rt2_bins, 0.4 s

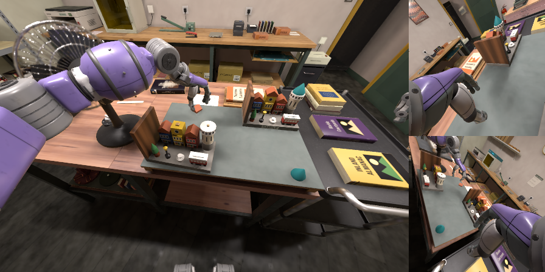R 329 -430 282, 0 0 -100, 88 48 0, 46, tips 15 16 124, 23 78 126, 7 77 125, -10 40 66. L 594 20 144, -1 -2 -100, -72 70 -1, 53, tips 15 -13 124, 24 -81 126, 7 -81 125, -10 -40 66. Base. Head 0 49. Camera 140 0 467, 66 0 -75, 0 -100 0

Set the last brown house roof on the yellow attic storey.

0 128 128 128 128 128 128 131 128 128 128 128 128 128 128 128 128 128 128 128 184 140 100 130 126 128 113 128 128 128 128 128 128 128 128 128 128 128 128 128 128 128 128 128
